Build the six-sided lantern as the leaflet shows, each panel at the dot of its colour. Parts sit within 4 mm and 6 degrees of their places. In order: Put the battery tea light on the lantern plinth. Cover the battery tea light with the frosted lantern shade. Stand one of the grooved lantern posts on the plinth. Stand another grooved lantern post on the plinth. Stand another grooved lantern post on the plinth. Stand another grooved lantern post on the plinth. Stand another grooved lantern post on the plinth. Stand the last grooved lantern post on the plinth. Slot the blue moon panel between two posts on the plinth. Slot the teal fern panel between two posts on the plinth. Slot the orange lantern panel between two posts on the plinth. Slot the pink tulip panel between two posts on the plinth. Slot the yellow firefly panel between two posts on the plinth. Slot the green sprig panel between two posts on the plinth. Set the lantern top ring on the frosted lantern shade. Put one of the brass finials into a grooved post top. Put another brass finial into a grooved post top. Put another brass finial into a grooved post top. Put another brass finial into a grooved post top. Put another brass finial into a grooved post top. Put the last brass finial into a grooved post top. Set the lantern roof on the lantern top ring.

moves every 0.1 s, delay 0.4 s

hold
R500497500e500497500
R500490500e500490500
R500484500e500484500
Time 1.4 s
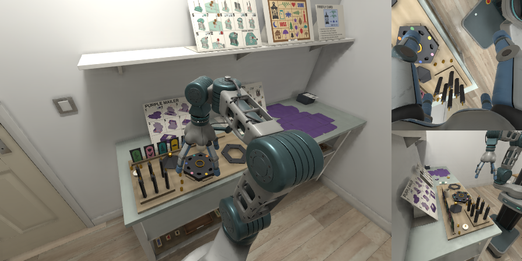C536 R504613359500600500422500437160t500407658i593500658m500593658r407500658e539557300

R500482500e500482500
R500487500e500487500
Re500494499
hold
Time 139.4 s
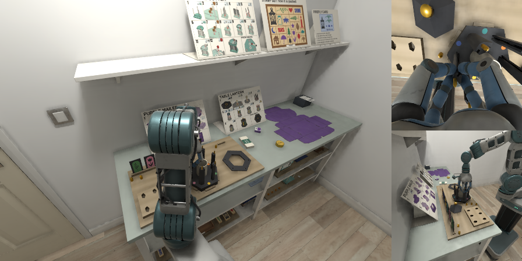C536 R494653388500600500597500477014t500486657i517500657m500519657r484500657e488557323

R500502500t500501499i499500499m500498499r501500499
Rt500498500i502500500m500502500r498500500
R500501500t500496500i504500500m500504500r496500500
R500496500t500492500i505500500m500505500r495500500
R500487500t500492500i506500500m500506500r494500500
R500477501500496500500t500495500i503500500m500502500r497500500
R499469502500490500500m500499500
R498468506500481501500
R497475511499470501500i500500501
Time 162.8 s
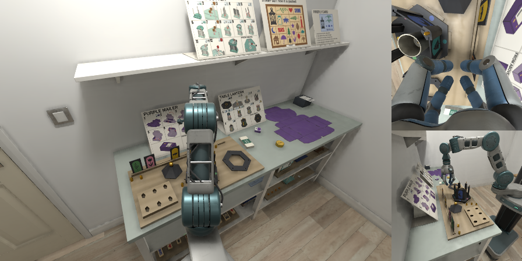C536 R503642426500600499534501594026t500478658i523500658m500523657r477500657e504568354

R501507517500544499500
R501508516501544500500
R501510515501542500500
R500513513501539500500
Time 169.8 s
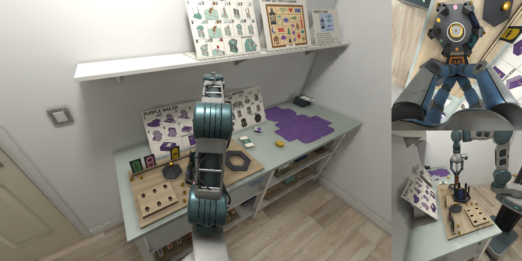C536 R518625408500600500483500599003t500490658i511500657m500512657r487500657e511559336

hold
R499509500
R499520500
R500528499
R500531499
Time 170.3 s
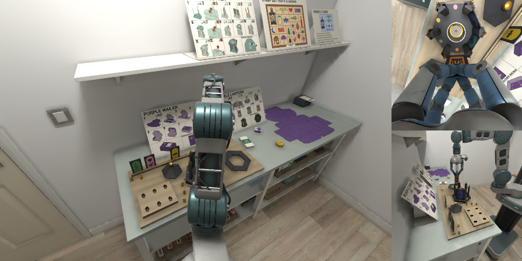C536 R518626408500600500483500599003t500490658i511500657m500512657r487500657e511559336

R500532499
R500531500
R500529500
R500526500
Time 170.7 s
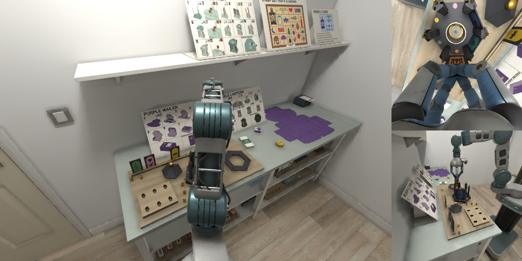C536 R518635408500600500483500599003t500490658i511500657m500512657r487500657e511559337

R500519499
R500512499
R500506500
hold
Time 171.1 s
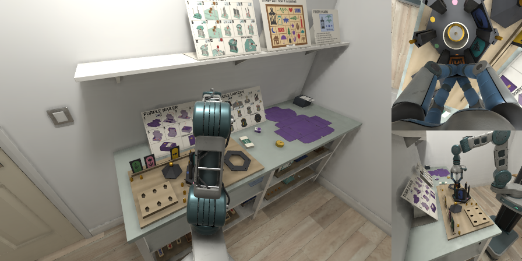C536 R518648408500600500483500599003t500490658i511500657m500512657r487500657e511560340

hold
hold
Rt500506497i492500496m500493497r507500497
R500501500t500501500i501500500m500501500r501500500
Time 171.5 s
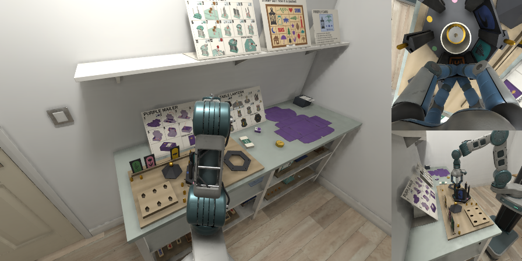C536 R518653408500600500483500599003t500490658i511500657m500512657r487500657e511561341

Rt500498500i502500500m500502500r498500500
R500499500t500496500i504500500m500504500r496500500
R500491500t500488499i510500499m500510499r489500499
R499481500t500487499i511500499m500511499r488500499
R495474499500499500500t500492500i507500500m500506500r492500500
R488472499500498500500t500498500r499500500
R475475499500495500500
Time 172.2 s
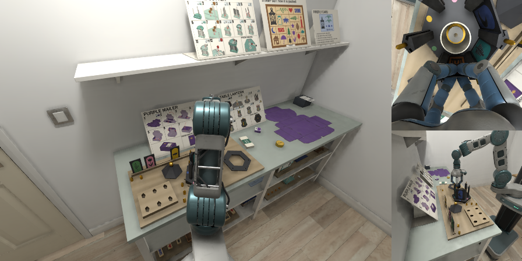C536 R518652408500600500483500599008t500487658i514500658m500514658r485500657e511560341

R463481498500490500500i499500500m500499500r503500501
R454489497500484500500t500501500
R449497497499479500500
R447503498499477500500
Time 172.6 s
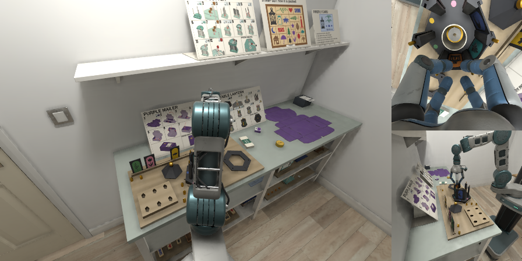C536 R514641408500600500481500598027t500477658i523500657m500523657r476500657e509559337

R447507500500477500500
R447509500500477500500
R447510500500477501500
R447511500500477501500
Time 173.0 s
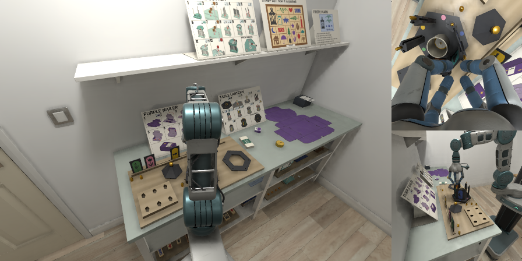C536 R498637407500600500461500592026t500478657i522500657m500522657r478500658e503559336

R448511501500477500500
R448511501501477500500
R448512501501477501500
R450514501500479501500
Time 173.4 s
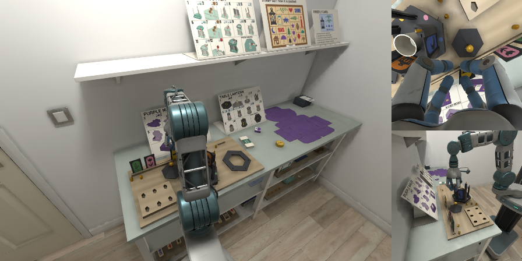C536 R475641407500600500432501574025t500478657i522500657m500522657r478500658e494561339

R456516501500483501500
R469520501500490500500
R482522501501496500500
R493521501501499501500
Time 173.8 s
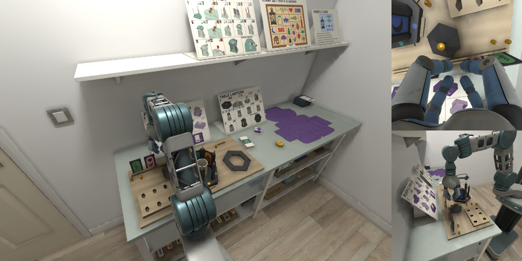C536 R453646408500600500411500546025t500478657i522500657m500522657r478500658e483565344

R498518500
R501510500
R501503500500500500500
hold
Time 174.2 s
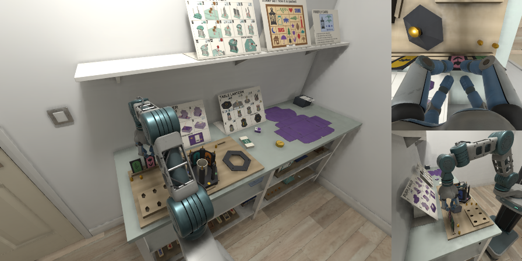C536 R439654408501600500405501531025t500478657i522500657m500522657r478500658e474570349

R500500500
Rt500505500i495500500m500495500r506500500
R500500500
Rt500505500i495500500m500495500r506500500
Rt500505500i495500500m500495500r506500499
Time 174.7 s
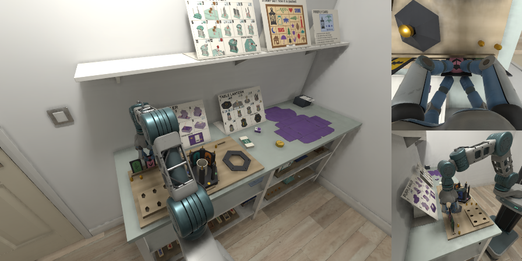C536 R438659408500600500405500530025t500478657i522500657m500522657r478500658e474571350

Rt500505500i495500500m500495500r506500500
Rt500505500i495500500m500495500r506500500
Ri495500500m500495500r503500500
Rt500500499i499500500m500495500r500500499
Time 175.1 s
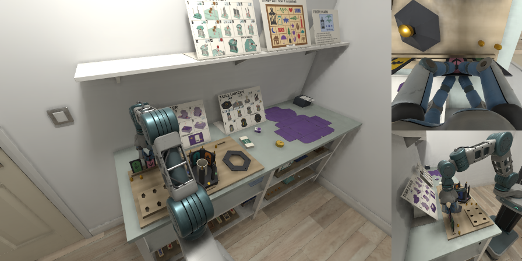C536 R438659408500600500405500530015t500483658i517500657m500518657r484500658e474571350

Rt500504498i494500497m500495497r507500496
Rt500508496i489500494m500490494r514500493
R500499500t500512494i484500490m500486490r518500490
R500492500i485500491m500486491r517500491
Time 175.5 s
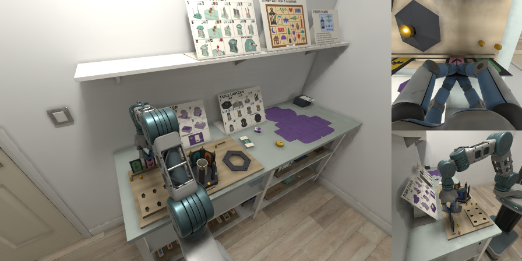C536 R438659408500600500405500530008t500487658i513500658m500513658r487500659e474571350

R501484500t500510495r516500491
R504477497500502500500m500487493
R509474494500504500500
R519471488500511500500
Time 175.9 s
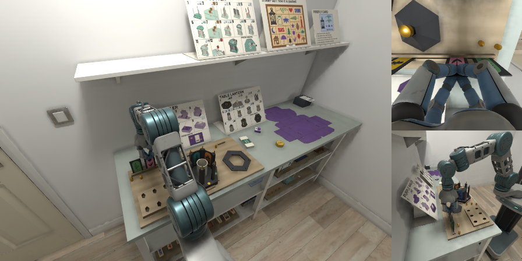C536 R438658408500600500405500530004t500488657i512500657m500512657r489500657e474571350

R530471484500518500500
R537470483500523500500
R539470484499525500500
R539469486499526499500
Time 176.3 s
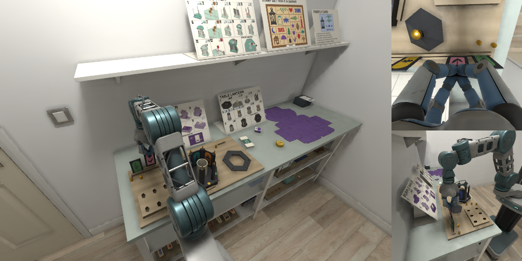C536 R441648406500600500406500535004t500488657i512500657m500512657r489500657e476568347

R539468488499527499500
R539468489499527500500
R540468490499526500500
R541469489499526499500
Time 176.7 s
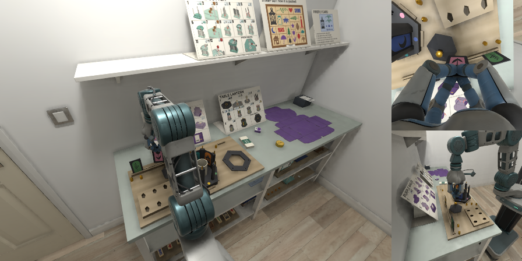C536 R458634399500600501426499567004t500488657i512500657m500512657r489500657e488559333

R541470488499525499500
R542474486499520500500
R543478483500515500500
R540488481499508500500
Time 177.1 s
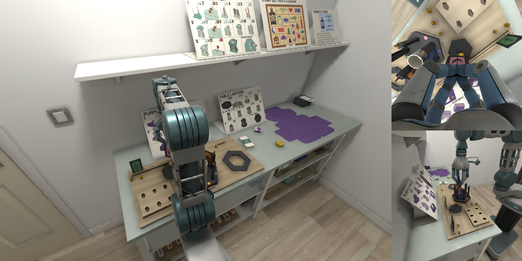C536 R472622394500600501453499588004t500488657i512500657m500512657r489500657e494557326

R535497480
R526508484
R517516489500500500500
R508519494
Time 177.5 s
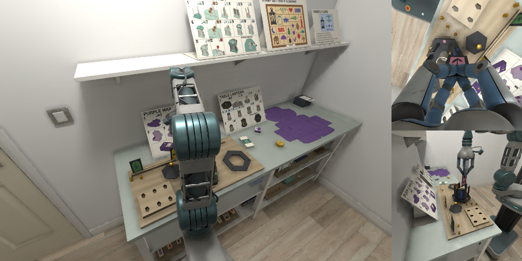C536 R490612388500600501478499598004t500488657i512500657m500512657r489500657e500556318

R504517498
R501510499
hold
R499500500
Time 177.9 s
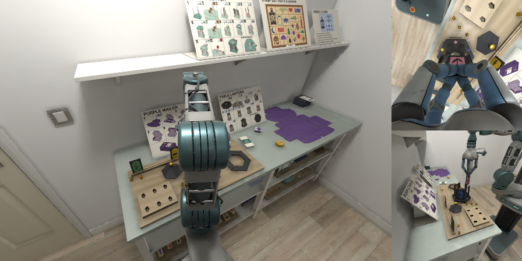C536 R500616382500600500478500598004t500488657i512500657m500512657r489500657e504556310

hold
hold
R501503500
R502506500
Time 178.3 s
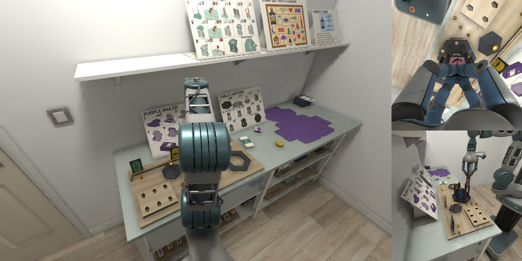C536 R500620381500600500479500598004t500488657i512500657m500512657r489500657e504556309

R503508500
R502507501
R501504500
hold
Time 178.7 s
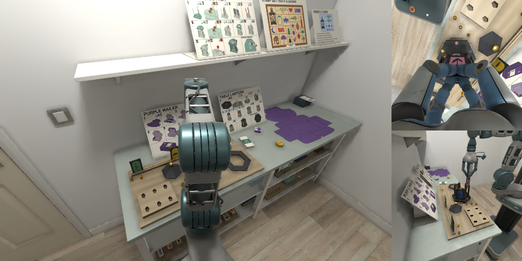C536 R501621381500600500478500598004t500488657i512500657m500512657r489500657e504556309

Ri487499493m499487493r516499491
Ri487499493m499487493r516499491
Ri487499493m499487493r516499491
R500501500500499500500i487499493m499487493r516499491
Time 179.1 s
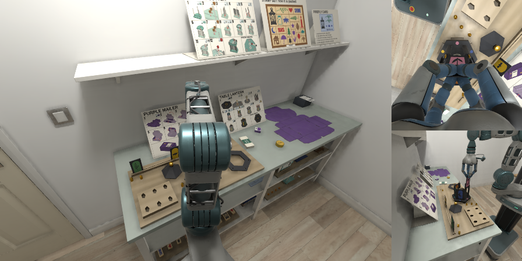C536 R501623381500600500479500598004t500488657i512500657m500512657r489500657e504556309

R500503500i487499492m499487493r516499491
R501504500500499500500i487499492m498487493r516499491
R500504500i487499493m498487493r516499491
R500504500i487499493m498487493r516499491
R500504500i487499493m498487493r516499491
Ri487499493m498487493r516499491
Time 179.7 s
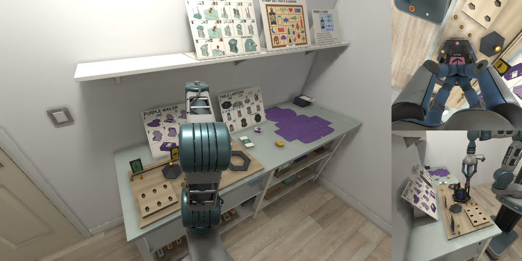C536 R501624381500600500478500597004t500488657i512500657m500512657r489500657e504556309

R500501500i487499493m498487493r516499491
Ri487499493m498487493r516499491
Ri487499493m498487493r516499491
R500501500i487499493m498487493r516499491
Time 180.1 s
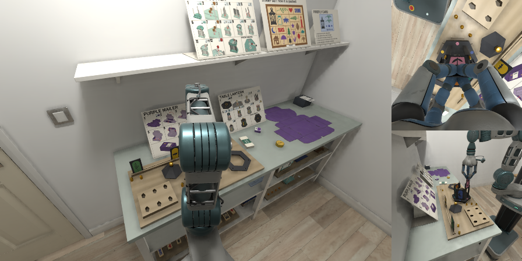C536 R501625381500600500477500597004t500488657i512500657m500512657r489500657e504556309

R500509501i487499493m498487493r516499491
R499519501i487499493m498487493r516499491
R499527501i487499493m498487493r516499491
R499531501500501500500i487499493m498487493r516499491
R500532501i487499493m498487493r516499491
R500532500i487499493m498487493r516499491
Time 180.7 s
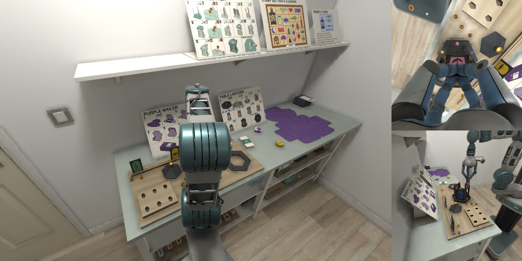C536 R501627382500600500477500597004t500488657i512500657m500512657r489500657e504556310

R500529500i487499493m498487493r516499491
R500526499i487499493m498487493r516499491
R500519500i487499493m498487493r516499491
R500512500i487499493m498487493r516499491
